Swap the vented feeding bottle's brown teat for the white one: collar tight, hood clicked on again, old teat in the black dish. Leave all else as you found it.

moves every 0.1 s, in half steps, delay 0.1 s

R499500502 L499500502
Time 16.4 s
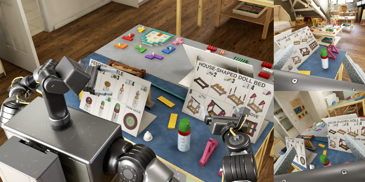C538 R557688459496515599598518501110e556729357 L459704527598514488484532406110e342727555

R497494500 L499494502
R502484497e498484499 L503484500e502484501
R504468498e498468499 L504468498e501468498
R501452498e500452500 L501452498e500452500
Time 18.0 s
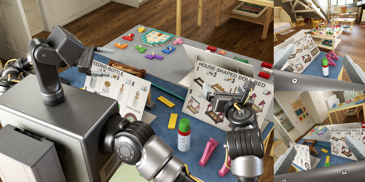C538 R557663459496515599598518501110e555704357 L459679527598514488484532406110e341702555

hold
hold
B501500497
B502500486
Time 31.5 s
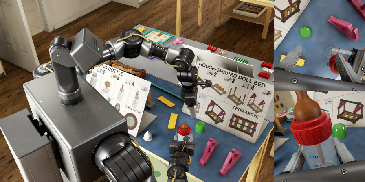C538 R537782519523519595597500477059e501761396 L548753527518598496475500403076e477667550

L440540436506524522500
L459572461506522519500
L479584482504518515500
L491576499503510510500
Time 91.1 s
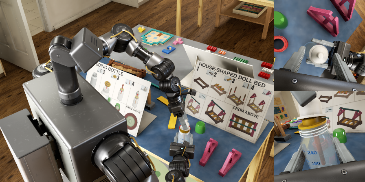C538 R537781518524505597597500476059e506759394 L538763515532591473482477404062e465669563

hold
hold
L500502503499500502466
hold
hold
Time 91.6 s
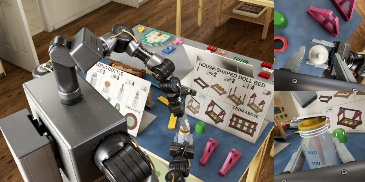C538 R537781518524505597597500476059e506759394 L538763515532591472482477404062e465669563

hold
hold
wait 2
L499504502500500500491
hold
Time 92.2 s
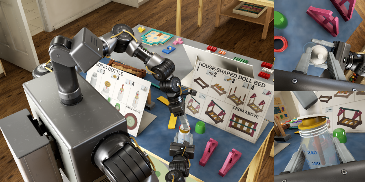C538 R537781518524505597597500476059e506759394 L538763515532591472482477404035e466669563

hold
hold
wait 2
L500502503501500498500
L499498502505500496500
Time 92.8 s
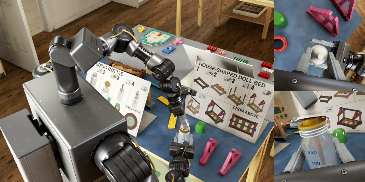C538 R537781518524505597597500476059e506759394 L538763515532591473482477404035e466669563

L499494502510500493500
L497494500514500491500
L497496498517500487500
L497498498518500489500
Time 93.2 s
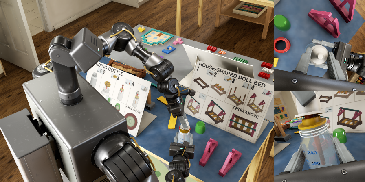C538 R537781518524505597597500476059e506759394 L537761514537591480481486403035e466667563

L497500500517500490500
L499500502514500491500
L499502502510500493500
L499504502506500495500
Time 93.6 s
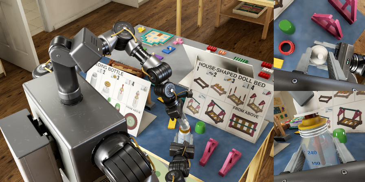C538 R537781518524505597597500476059e506759394 L537760514544589490481498402035e467665561

hold
hold
hold
L499510502502500501500
L498516503
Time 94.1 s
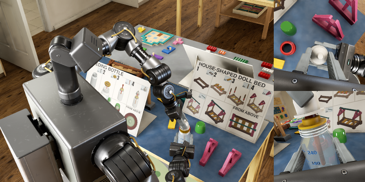C538 R537781518524505597597500476059e506759394 L537761513545589492481501402035e467665561

L499520504
L501520506
L499516504
hold
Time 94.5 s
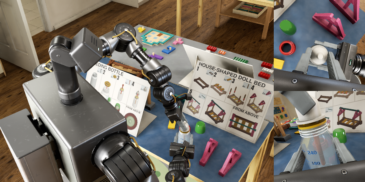C538 R537781518524505597597500476059e506759394 L537763513545589492481501402035e468667560

hold
L500504503500502500540
L500504503500502500540
L499504504499500502540
L499504504499500502533
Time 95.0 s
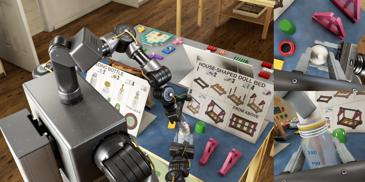C538 R537781518524505597597500476059e506759394 L537764513545589492480501402043e468667560

L500504503500500500500e526490472
hold
hold
hold
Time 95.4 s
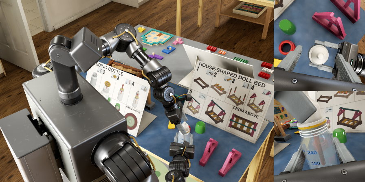C538 R537781518524505597597500476059e506758394 L537764513545589492480501402076e469666560

L498500503
L494484505
L488462506
L483438513
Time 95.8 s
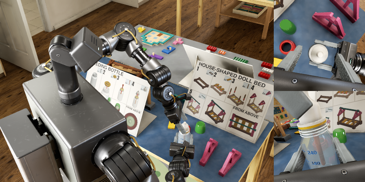C538 R537781518524505597597500476059e506758394 L536762514545589492480501402076e468665560

L482428524500500503500
L498452553501498513500
L518494580502498524500
L530538588505496531500
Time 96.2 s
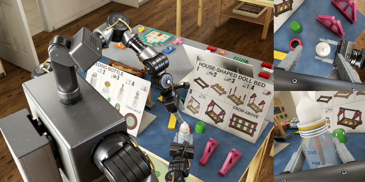C538 R537781518524505597597499476059e506758394 L534750520540591493481501402076e464655563

L527566579506496532500
L520584561505496531500
L514594552505496531500
L511598545505498531500e578586406
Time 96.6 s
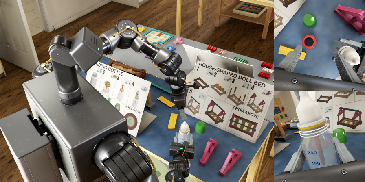C538 R537781518524505597597500476059e506759394 L539763535519598497483500401076e471661557

L511594540504498528500e568600396
L505578531503498522500e557594398
L502552521504498515500e544570406
L500528510e532540432
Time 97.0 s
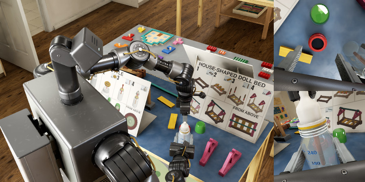C538 R537781518524505597597500476059e506759394 L541779542501600499485499401076e481679543

L499512504e522520457
Le516504472
hold
hold
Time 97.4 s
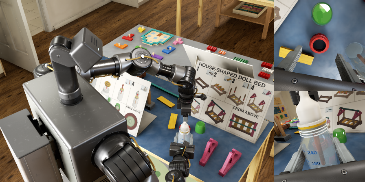C538 R537781518524505597597500476059e506759394 L541781542500600500485500401076e484684537

hold
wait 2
L496502502
hold
hold
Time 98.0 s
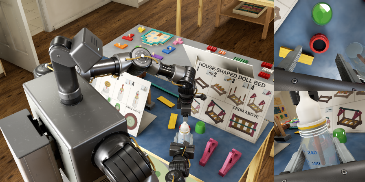C538 R537781518524505597597500476059e506759394 L541781542500600500485500401076e483684538

hold
L496524502
L496548502
L494572501499498502500
L497578500
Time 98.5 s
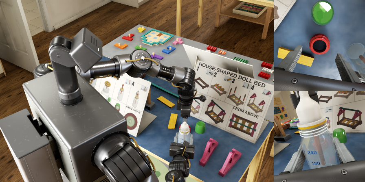C538 R537781518524505597597500476059e506759394 L540785543500600500485500401076e484687536

L497568500
L497548500
L497524500
hold
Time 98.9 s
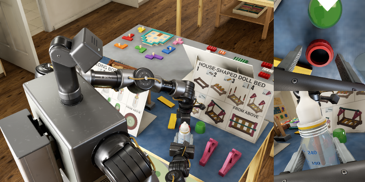C538 R537781518524505597597500476059e506759394 L541798543499600500486499401076e485701524

hold
hold
L494504501500500500469
hold
L494502501
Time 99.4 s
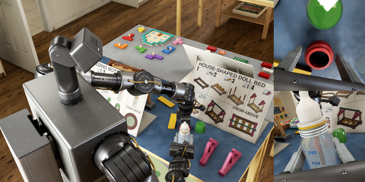C538 R537781518524505597597500476059e506759394 L541799542499600500486500401071e485702523

hold
hold
hold
L495478504
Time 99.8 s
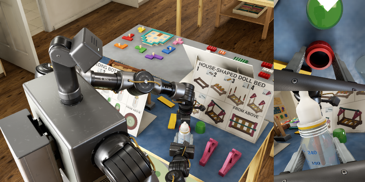C538 R537781518524505597597500476059e506759394 L541799542499600500486500401057e485702523

L495454504500498500500
L496436502500486500500
L494434498500474500500
L496430499500464500500
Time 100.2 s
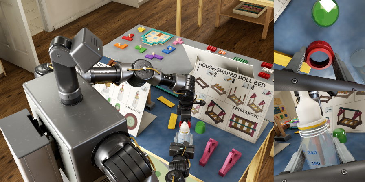C538 R537781518524505597597500476059e506759394 L541789543500600501492501400057e484694531

L496432499497460500500
L495436494497460500500
L494440488499460502500
L494442481500460500500
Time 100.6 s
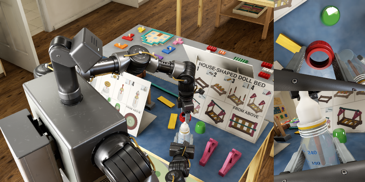C538 R537781518524505597597500476059e506759394 L541775541500600500519500402057e482683540

L492442477500458500500
L491444471500458500500e513452489
L492446470499458502500e515444476
L493450465499460502500e520444473
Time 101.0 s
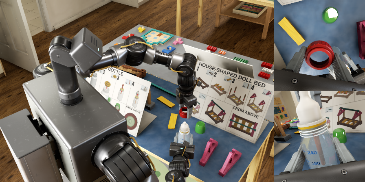C538 R537781518524505597597500476059e506759394 L540763536500600501546500411057e480675545

Re506500482 L493452462497460500500e518446471
L490460456500460500500e519450467
L489466450500458500500e522456459
L488482442500458500500e523472458
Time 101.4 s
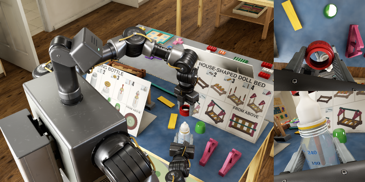C538 R537781518524505597597500476059e506759394 L538753527500600501569500428057e480664546

L489490440497458500500e525486456
L490506446497460500500e527500453
L491522459499460502500e527510456
L494536478500460500500e526518457
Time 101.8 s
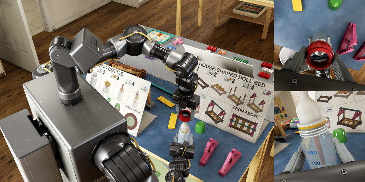C538 R537781518524505597597500476059e506759394 L536752516500600500587500451057e481661543

L498542493500460500500e524524463
L499546502500460500500e523530465
L500536503500460500500
L499528504500468500500
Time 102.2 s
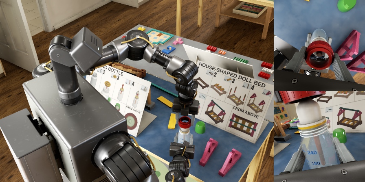C538 R537781518524505597597500476059e506759394 L536759513500600500597500477057e483666541

L499520504498478499500
L498514503500490500500
L498508503500496500500
hold
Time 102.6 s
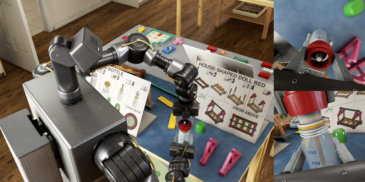C538 R537781518524505597597500476059e506759394 L536762513500600500600500491057e483670541

hold
L499510504500516500500
L499516504500532500500
L500520503500540500500
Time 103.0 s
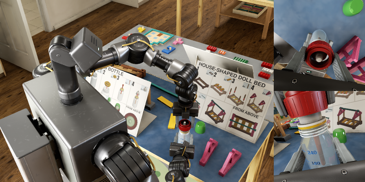C538 R537781518524505597597500476059e506759394 L536763514500600500599500484057e483670541

L500516503500540500500
L500514503500540500500
L499510502500540500500
L498510503500540500500
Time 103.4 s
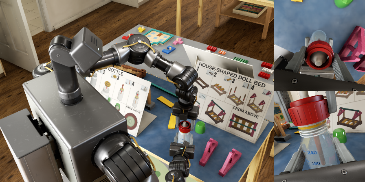C538 R537781518524505597597500476059e506759394 L536766514500600500590500457057e484670540

L499510504500540500500
L499512504500540500500
L499510502498538499500
L498510503500538500500
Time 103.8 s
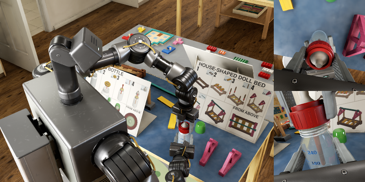C538 R537781518524505597597500476059e506759394 L536767513500600500575500434057e484669539

L499510504500540500500
L500510503500540500500
L500508503500542500500
L500506503500552500500
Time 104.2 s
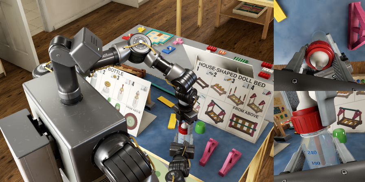C538 R537781518524505597597500476059e506759394 L536769513500600500554500416057e484668538

L499506504500564500500
L500504503500582500500e518492466
L500504503500596500500e515502469
L499504504500604500500e513506472
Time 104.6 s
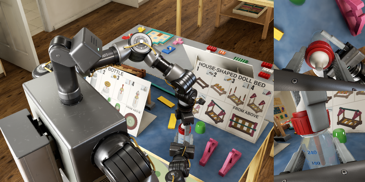C538 R537781518524505597597500476059e506759394 L536769513500600500508500400057e485666537

L499504504500606500500e513506472
L499504504500606500500e515500469
Re505502479 L499504504502606501500e518502466
L499504504502606501500e516502467
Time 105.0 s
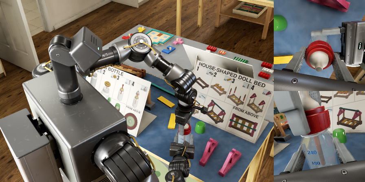C538 R537781518524505597597500476059e506758394 L536769513500600500438500421057e485666537

L499504504502606501500e517502470
L501504506502606501500e518500466
L501504506502606501500
L499504504501606498500
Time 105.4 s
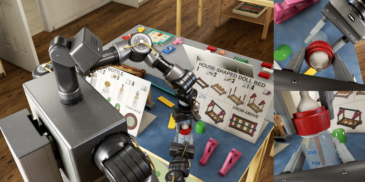C538 R538781518524505597597500476059e506759394 L536769513500600500402500483057e485666537

L500504503501600498500
L500504503502566501500
L502502504502528501500
hold
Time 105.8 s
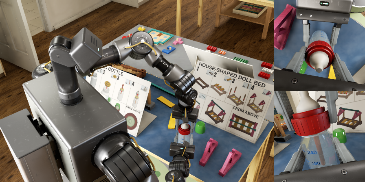C538 R538781518524505597597500476059e506759394 L536769513500600500408500538057e486662534

hold
L499504504500500500514
L499504504501500498512
hold
L499502504500498500500
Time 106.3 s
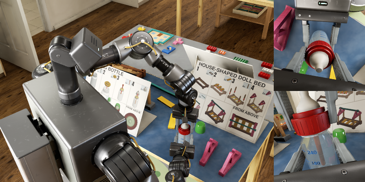C538 R538781518524505597597500476059e506759394 L536769513500600500408500540058e486662534

L499504502499494502500
L499504502500472500500
L498504503500444500500
L498502503500416500500
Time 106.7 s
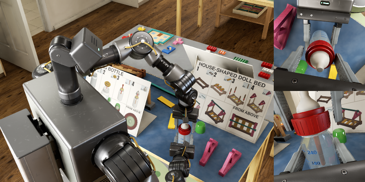C538 R537781518524505597597500476059e506759394 L536769513500600500406500533069e486662534

L499504504500398500500
L498504503500390500500
L498504503500388500500
L498502503498388499500
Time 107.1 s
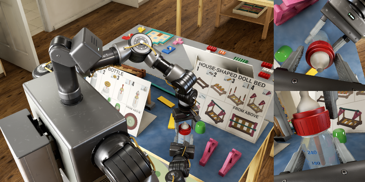C538 R537781518524505597597500476059e506759394 L536769514500600500405500468069e485667537

L499504502498388499500
L498504503500388500500
L499504502500388500500
L499504502500388500500
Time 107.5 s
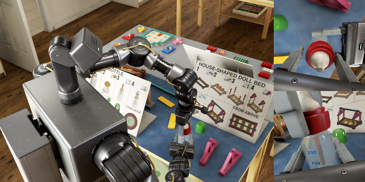C538 R537781518524505597597500476059e506759394 L536769514500600500455500411069e483673540

L498504503500390500500e514512471
L498504503500388500500e516500467
L500502503500388500500e518492466
Re506498482 L499502502498388499500e518498469
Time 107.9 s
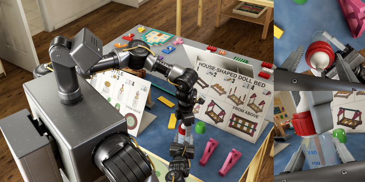C538 R537781518524505597597500476059e506759394 L536769514500600500531500405069e483677540

L498502503500390500500e515500469
L498502503500388500500e516500467
L498506503500388500500e516504467
L500504503498388499500e521496468
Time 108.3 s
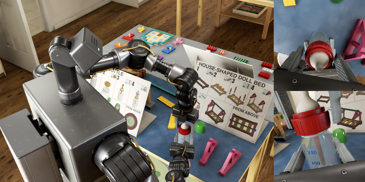C538 R537781518524505597597500476059e506759394 L536769514500600500589500454069e483677540

L500504503498388499500e514496471
L498502503500388500500e515498469
L496502502500388500500e518502469
L498504503500388500500e519500467
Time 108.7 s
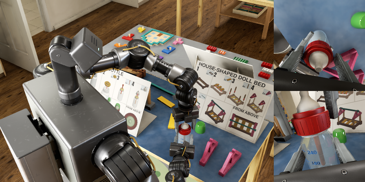C538 R537781518524505597597500476059e506759394 L536769513500600500595500530069e483676541

L500504503500388500500e518498466
L500504503498388499500e518496469
L499502502498388499500e517500470
L498502503500388500500e514498468
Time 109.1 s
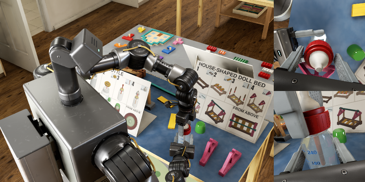C538 R537781518524505597597500476059e506760394 L536769513500600500546500589069e483676540

L496504505500388500500
L498504503498388499500e514516473
L499504502498394499500
L499504502500432500500
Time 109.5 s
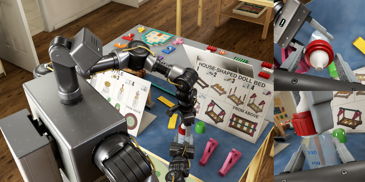C538 R537781518524505597597500476059e506759394 L536769514500600500471500596069e482678541

L498504503499472502500
hold
hold
hold
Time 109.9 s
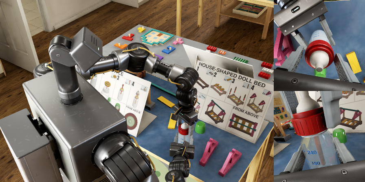C538 R537781518524505597597500476059e506759394 L536769514500600500443500582069e482680541

L499504502500500500476
hold
hold
hold
